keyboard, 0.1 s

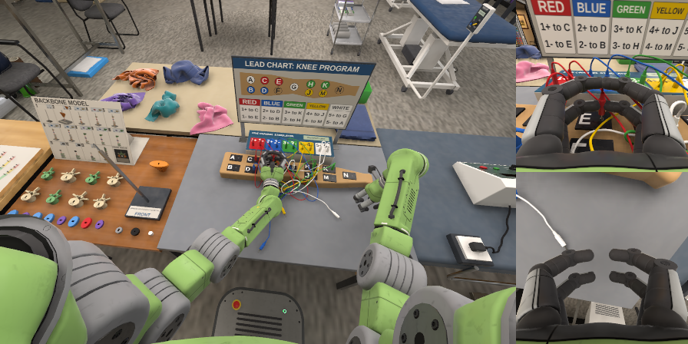R 408 701 343, 0 100 1, 98 0 21, 19, tips 19 -18 130, 18 17 131, -18 18 131, -18 -18 131. L 69 688 583, 11 0 99, 99 0 -11, 0, tips 19 5 130, 18 -4 131, -18 -9 129, -18 10 129. Base. Camera 1545, 0 82 58, 100 0 0

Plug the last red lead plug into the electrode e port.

L> d1 r1
